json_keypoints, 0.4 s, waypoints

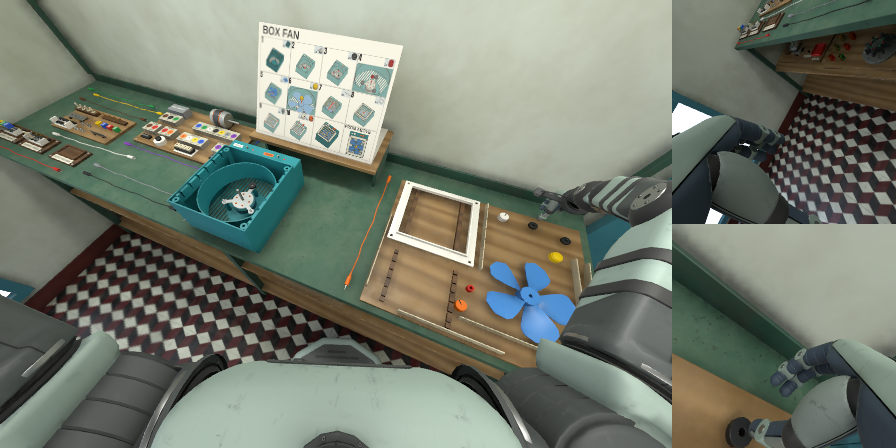R 553 -611 68, 1 0 -100, 77 -64 1, 32, tips 12 17 105, 20 61 105, 5 61 105, -8 34 56. L 141 587 170, 0 0 -100, -63 -78 0, 81, tips 13 10 103, 18 -89 104, 3 -89 105, -11 -90 102. Base. Head 2 57. Camera 124 2 638, 54 2 -84, 4 -100 0
{"right": {"points": [551.8, -611.6, 187.5, 533.1, -594.7, 67.3, 572.8, -627.9, 67.7], "thumb": [12.3, 16.8, 104.6], "index": [19.8, 61.0, 105.1], "middle": [5.2, 61.4, 105.1], "ring": [-8.4, 34.0, 55.8]}, "left": {"points": [141.4, 587.5, 289.6, 109.8, 548.3, 169.6, 173.0, 626.6, 169.5], "thumb": [12.6, 10.3, 103.3], "index": [17.7, -89.0, 104.3], "middle": [3.4, -89.5, 105.3], "ring": [-10.6, -90.1, 102.1]}, "base": [0.0, 0.0, 0.000], "head": [0.037, 0.999]}

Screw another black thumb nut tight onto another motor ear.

{"right": {"points": [533.5, -606.6, 182.7, 514.9, -589.5, 62.6, 554.7, -622.8, 62.9], "thumb": [12.7, 16.8, 104.3], "index": [19.8, 61.2, 105.1], "middle": [5.2, 61.0, 104.5], "ring": [-8.4, 34.0, 55.9]}, "left": {"points": [140.6, 588.1, 289.3, 109.0, 548.9, 169.4, 172.2, 627.2, 169.3]}, "base": [0.1, 0.2, 0.000], "head": [0.035, 0.998]}
